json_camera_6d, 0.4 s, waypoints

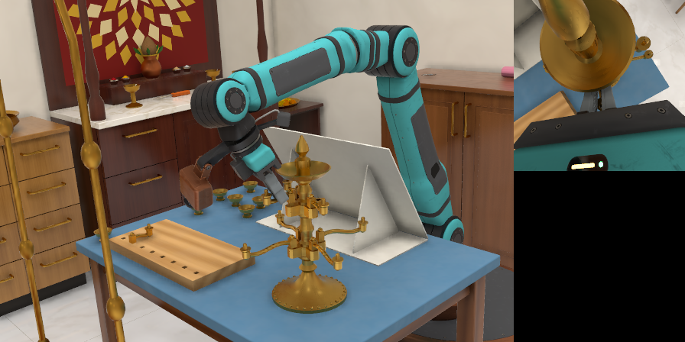R 45 48 1251, 50 76 41, 36 25 -90, 8. Base. Camera 642, -7 -95 -29
{"arm": {"position": [0.045, 0.048, 1.251], "rotation": [0.788, -0.598, 0.149, 0.361, 0.253, -0.898], "gripper": 0.008}, "base": [0.000, 0.000, 0.000]}

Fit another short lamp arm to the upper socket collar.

{"arm": {"position": [0.044, 0.056, 1.254], "rotation": [0.789, -0.596, 0.150, 0.364, 0.255, -0.896], "gripper": 0.000}, "base": [-0.001, 0.000, 0.000]}
